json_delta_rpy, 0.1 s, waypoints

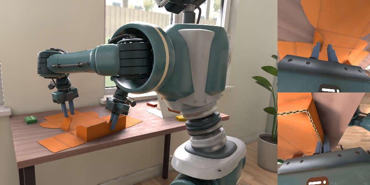R 404 -27 35, 3 34 -94, -100 1 -3, 2. L 594 80 80, 0 -17 -99, 0 -99 17, 25. Base. Camera -316 641 410, 63 -75 -20, -76 -65 4

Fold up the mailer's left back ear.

{"right": {"position": {"x": -0.4, "y": 0.3, "z": -0.9}, "rotation": {"roll": 0.2, "pitch": 0.2, "yaw": 0.1}, "grip": 0.00}, "left": {"position": {"x": 9.3, "y": 26.7, "z": 10.9}, "rotation": {"roll": 7.4, "pitch": 0.6, "yaw": 0.1}, "grip": 0.30}, "base": {"forward": -0.1, "left": 0.0, "turn_left": 0.0}}
